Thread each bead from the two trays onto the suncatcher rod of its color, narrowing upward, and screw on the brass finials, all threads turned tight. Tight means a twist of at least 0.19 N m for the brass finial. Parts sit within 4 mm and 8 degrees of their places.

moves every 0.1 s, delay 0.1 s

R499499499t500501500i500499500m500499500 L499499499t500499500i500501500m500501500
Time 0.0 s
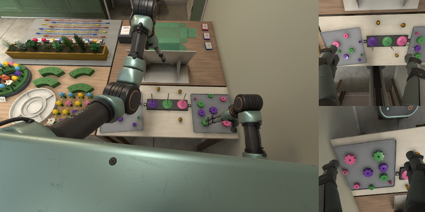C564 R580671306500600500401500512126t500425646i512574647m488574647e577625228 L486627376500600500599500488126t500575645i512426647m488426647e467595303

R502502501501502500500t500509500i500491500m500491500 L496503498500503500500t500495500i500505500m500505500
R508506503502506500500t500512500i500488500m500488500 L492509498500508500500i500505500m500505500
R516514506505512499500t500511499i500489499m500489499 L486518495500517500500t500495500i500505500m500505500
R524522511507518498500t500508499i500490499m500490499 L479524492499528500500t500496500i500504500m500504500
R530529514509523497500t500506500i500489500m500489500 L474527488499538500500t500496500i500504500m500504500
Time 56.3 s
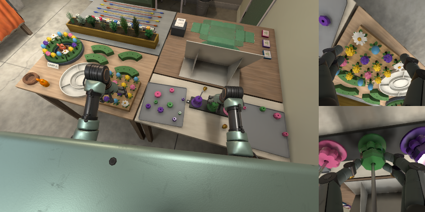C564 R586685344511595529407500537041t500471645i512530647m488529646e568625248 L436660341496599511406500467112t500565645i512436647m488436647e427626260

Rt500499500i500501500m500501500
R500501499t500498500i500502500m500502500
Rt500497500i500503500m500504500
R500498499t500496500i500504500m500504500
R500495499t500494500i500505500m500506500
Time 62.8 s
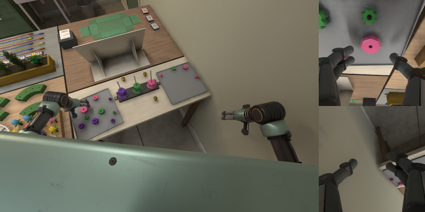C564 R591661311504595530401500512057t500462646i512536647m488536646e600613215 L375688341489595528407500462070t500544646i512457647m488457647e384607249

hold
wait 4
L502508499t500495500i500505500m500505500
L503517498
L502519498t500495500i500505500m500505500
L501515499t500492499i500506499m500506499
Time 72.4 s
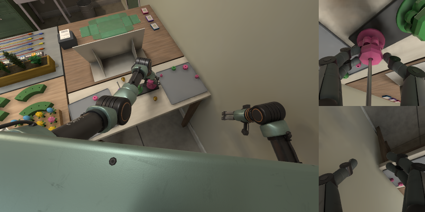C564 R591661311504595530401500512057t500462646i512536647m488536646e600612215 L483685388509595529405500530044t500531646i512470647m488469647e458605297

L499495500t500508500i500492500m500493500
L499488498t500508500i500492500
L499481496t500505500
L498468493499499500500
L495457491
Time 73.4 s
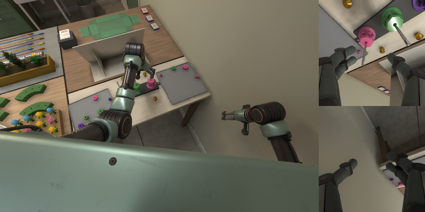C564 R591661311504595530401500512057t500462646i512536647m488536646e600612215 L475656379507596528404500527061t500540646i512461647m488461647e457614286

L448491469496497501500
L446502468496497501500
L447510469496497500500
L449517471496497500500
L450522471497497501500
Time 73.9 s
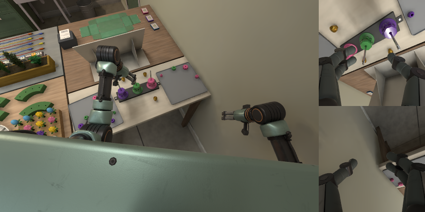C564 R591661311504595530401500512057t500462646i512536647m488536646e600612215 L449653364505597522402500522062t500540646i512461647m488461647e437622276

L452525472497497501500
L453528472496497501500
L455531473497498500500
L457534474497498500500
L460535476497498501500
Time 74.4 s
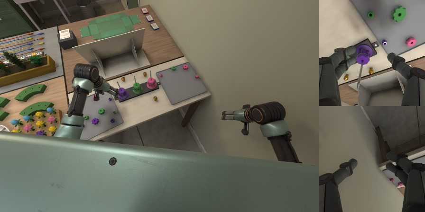C564 R591661311504595530401500512057t500462646i512536647m488536646e600612215 L423668349503599516401500517062t500540646i512461647m488461647e410621262

L465534478498498501500
L470532481498498500500
L477526486
L485518491
L491511493
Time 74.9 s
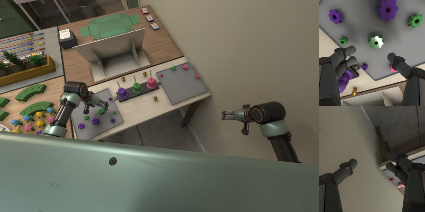C564 R591661311504595530401500512057t500462646i512536647m488536646e600612215 L406685339502599512401501513062t500540646i512461647m488461647e398617254

L496504497
L499501498
hold
hold
hold
hold
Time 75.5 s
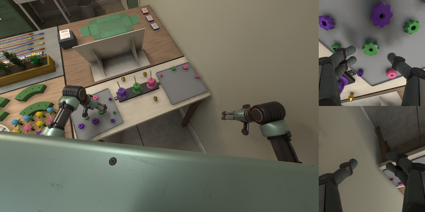C564 R591661311504595530401500512057t500462646i512536647m488536646e600612215 L403688338502599512401500513062t500540646i512461647m488461647e397616252

L501499500
hold
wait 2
L501509499t500495500i500505500m500505500
L501518498500499501500
L501519498t500495500i500505500m500505500
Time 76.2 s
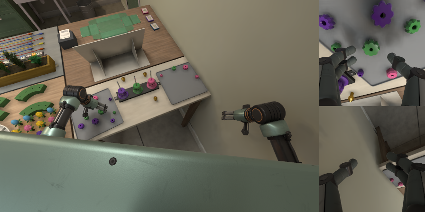C564 R591661311504595530401500512057t500462646i512536647m488536646e600613215 L403690338502599512401500514060t500539646i512462647m488462647e398617253

L500515499t500495500i500505500m500505500
L500509499t500495500i500505500m500505500
L500504499t500494500i500506500m500505500
Lt500494500i500506500m500505500
Lt500494500i500506500m500506500
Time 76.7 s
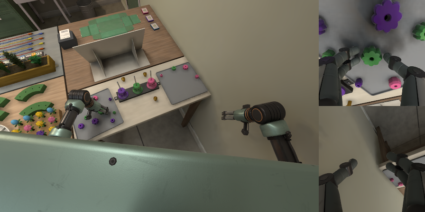C564 R591661311504595530401500512057t500462646i512536647m488536646e600612215 L404697337501599512401500513044t500531646i512469647m488470647e402619254

Lt500494500i500506500m500506500
Lt500499500i500506500m500501500
Lt500497499i500502499m500502499
Lt500492497i500504498m500505498
L499499499t500488497i500507498m500508498
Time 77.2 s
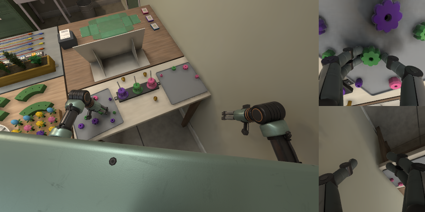C564 R591661311504595530401500512057t500462646i512536647m488536646e600612215 L404697338501599512401499513036t500527646i512475647m488473647e402619254

L499497499t500491497i500506498m500507498
L500493499
L502486500t500492498
L508476503
L516468507
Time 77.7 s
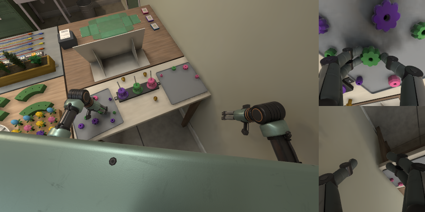C564 R591661311504595530401500512057t500462646i512536647m488536646e600612215 L404694338501599512401500513034t500525645i512475646m488473646e401618253

L526459512
L534455516
L539452521
L541455524t500490497m500507498
L542459526
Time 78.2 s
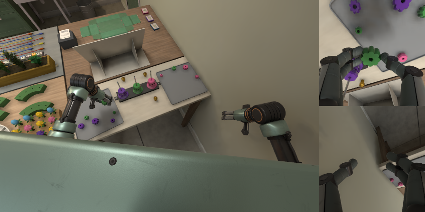C564 R591661311504595530401500512057t500462646i512536647m488536646e600613215 L418673345501599512401499513034t500526646i512475646m488474646e408620259

L543462529i500506499
L544466533
L544471535
L544478537500499500500
L543484538
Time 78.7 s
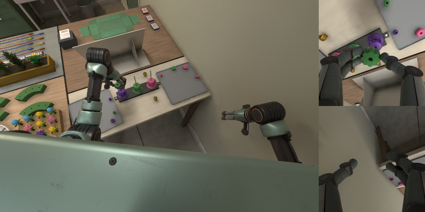C564 R591661311504595530401500512057t500462646i512536647m488536646e600612215 L441655361501599512401499513034t500525645i512475647m488473646e432620279

L535494533
L527502526t500490497i500508498m500509498
L517507516t500489497i500509498m500510498
L510507509
L504504503i500507498
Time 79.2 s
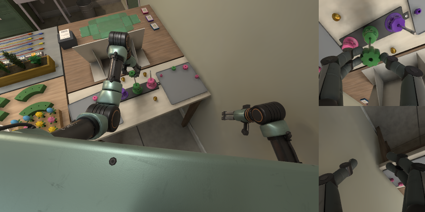C564 R591661311504595530401500512057t500462646i512536647m488536646e600612214 L459653377501599511401499512033t500525645i512476646m488474646e448611293

hold
L499499499
hold
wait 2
L498499499
hold
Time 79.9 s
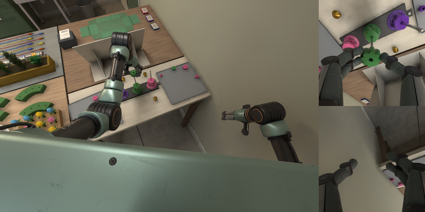C564 R591661311504595530401500512057t500462646i512536647m488536646e600612215 L460654378501599512401499512033t500525645i512477646m488474646e449611294

hold
L499499499
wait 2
L499501498
L499502497
L499504498
L499505499
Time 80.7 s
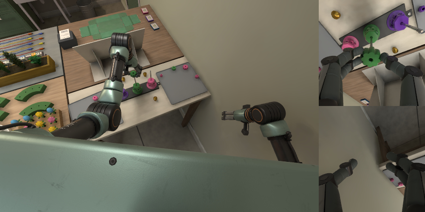C564 R591661311504595530401500512057t500462646i512536647m488536646e600612215 L460655378501599512401499512033t500525645i512477646m488474646e448611293

L499506499
L499507499
hold
hold
hold
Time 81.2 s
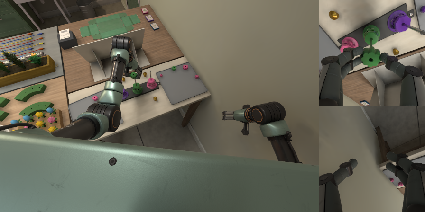C564 R591661311504595530401500512057t500462646i512536647m488536646e600612215 L460658378501599511401499512033t500525645i512477646m488474646e448611293

hold
L499509499
L499519499
L499528498
L499530499
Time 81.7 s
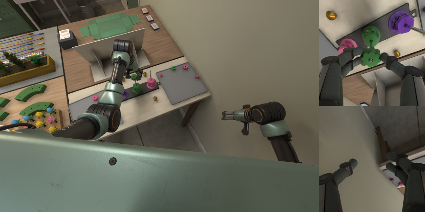C564 R591661311504595530401500512057t500462646i512536647m488536646e600612215 L460663378501599512401499512033t500525645i512477646m488474646e448612293

L499531498
L499529499
L499523499
L499515499
L500506499
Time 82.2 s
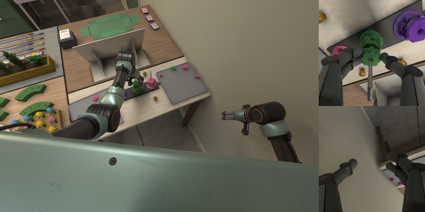C564 R591661311504595530401500512057t500462646i512536647m488536646e600612215 L460679378501599511401499512033t500525645i512477646m488474646e447612292

hold
hold
L499499498
Lt500492498i500505499m500507499
L499500499t500497500i500502500m500502500
Lt500501500i500499500m500499500
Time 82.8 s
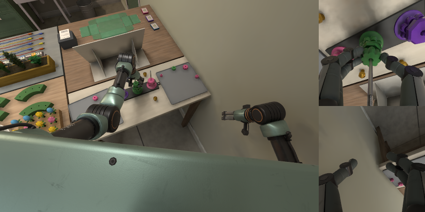C564 R591661311504595530401500512057t500462646i512536647m488536646e600612215 L460680378501599512401499512033t500525645i512476646m488474647e447612292

Lt500502500i500498500m500498500
Lt500503500i500497500m500497500
L499498499t500504500i500496500m500496500
L499496498t500512500i500488500m500489500
L500491492i500488500m500491500
L501487483t500508500
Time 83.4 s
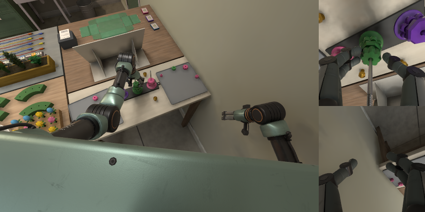C564 R591661311504595530401500512057t500462646i512536647m488536646e600612215 L459679378501599512401499512046t500532646i512470647m488468647e447612292

L499481471
L495477460500499500500t500502500
L483480452500498500500
L469486448500497500500
L457497453499497500500
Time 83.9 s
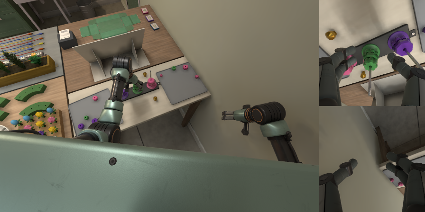C564 R591661311504595530401500512057t500462646i512536647m488536646e600612215 L456670361501599512401499510061t500540646i512462647m488462647e446621275

L448506459499497500500
L445513465500497499500
L444516469500496499500
L444518470500496500500
L446518471500496500500
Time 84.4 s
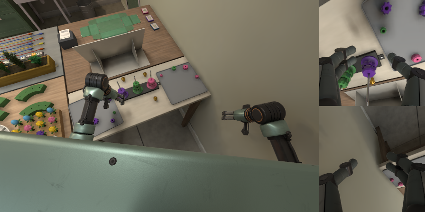C564 R591661311504595530401500512057t500462646i512536647m488536646e600612215 L430674340501599512400500504062t500540646i512462647m488462647e418625255

L448518470500497500500
L448519469500497500500
L457518472500497500500
L466517476500497500500
L479513483
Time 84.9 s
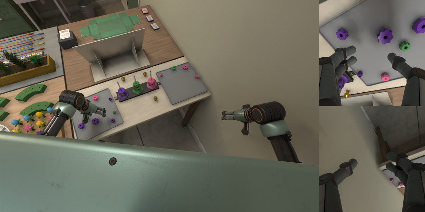C564 R591661311504595530401500512057t500462646i512536647m488536646e601612215 L403684326500599512400500498062t500540646i512461647m488462647e390611242

L488509489500499500500
L495505495
hold
L500499499
hold
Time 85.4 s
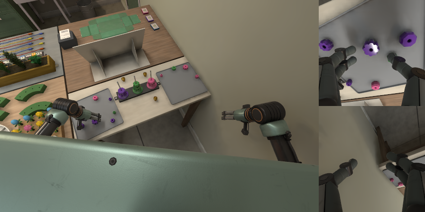C564 R591661311504595530401500512057t500462646i512536647m488536646e600613215 L397688321500599512400500496062t500540646i512461647m488462647e385607239

hold
hold
hold
L501499499
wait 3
L501509499t500495500i500505500m500505500
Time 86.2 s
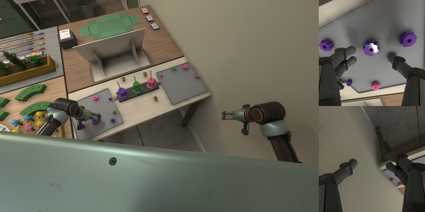C564 R591661311504595530401500512057t500462646i512536647m488536646e600613215 L397688321500599512400500496062t500540646i512461647m488462647e385607238

L501518500
L501519500t500495500i500505500m500505500
L500515500t500495500i500505500m500505500
L500509499t500495500i500505500m500505500
L500505499t500495500i500505500m500505500
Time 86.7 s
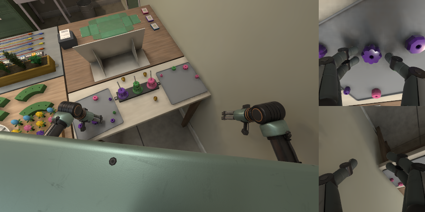C564 R591661311504595530401500512057t500462646i512536647m488536646e600613215 L397696321500599512400500496049t500534646i512468647m488468647e390612239

Lt500494500i500506500m500506500
Lt500494500i500506500m500506500
Lt500494500i500506500m500506500
Lt500499500i500506500m500501500
Lt500498499i500501499m500502499
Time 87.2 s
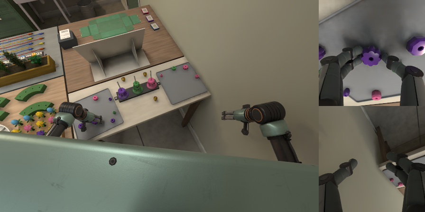C564 R591661311504595530401500512057t500462646i512536647m488536646e600613215 L397697321500599512400500496036t500527646i512475647m488474647e391612239

Lt500493498i500503499m500505499
Lt500488497i500506498m500508498
L500497499t500487496i500509497m500510497
L500492499
L501487500i500509498
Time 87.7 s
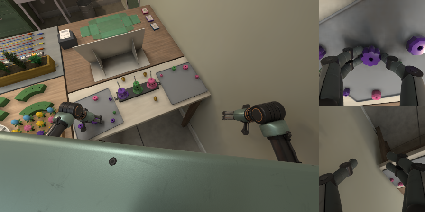C564 R591661311504595530401500512057t500462646i512536647m488536646e600613215 L397697321500599512400500496034t500526646i512476646m488474647e391612239

L506480505
L512472513
L518464521
L522461527
L526458531
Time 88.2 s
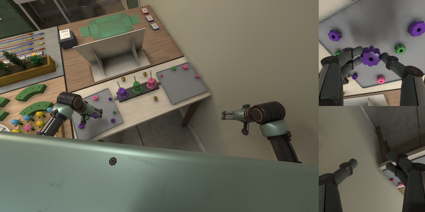C564 R591661311504595530401500512057t500462646i512536647m488536646e600613215 L403683328500599512400500496033t500526645i512476647m488474647e389611242

L527458532
L527461532
L529462534
L530465536
L530469537
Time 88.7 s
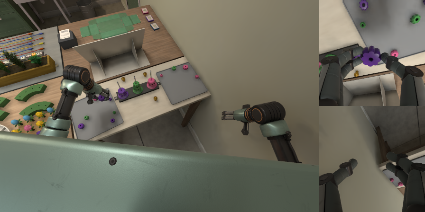C564 R591661311504595530401500512057t500462646i512536647m488536646e600613215 L418662346500599512400500496033t500526645i512476647m488474647e402618259

L530475537
L529481536
L525490531
L520497525
L513503517
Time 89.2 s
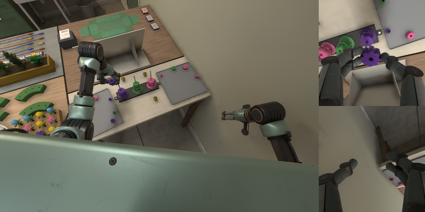C564 R591661311504595530401500512057t500462646i512536647m488536646e600612215 L433652364500599512400500496033t500526645i512476647m488474647e423618280

L507504510
L503502503
hold
L499499499
hold
hold
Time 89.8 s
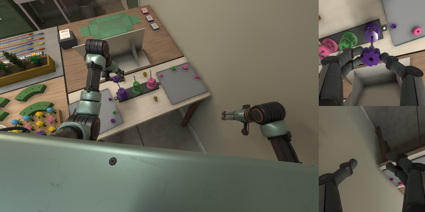C564 R591661311504595530401500512057t500462646i512536647m488536646e600612215 L436654368500599512400500496033t500526645i512476647m488474647e429617285

hold
L499500499
hold
L499499499
hold
L499499499
hold
L499500498
L499501498
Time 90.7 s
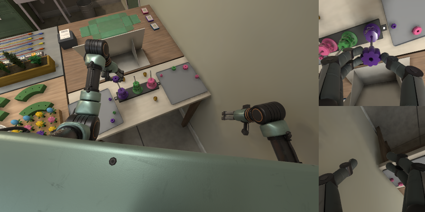C564 R591661311504595530401500512057t500462646i512536647m488536646e600612215 L436654368500599512400500496033t500526645i512476647m488474647e429617285

L499503498
L500505498
L500506499
L500507499
L499505499
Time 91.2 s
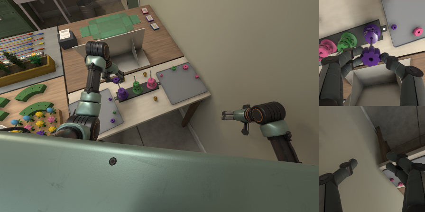C564 R591661311504595530401500512057t500462646i512536647m488536646e600612215 L436656368500599512400500496033t500526645i512476647m488474647e429617284

hold
hold
hold
L500509499
L500519499
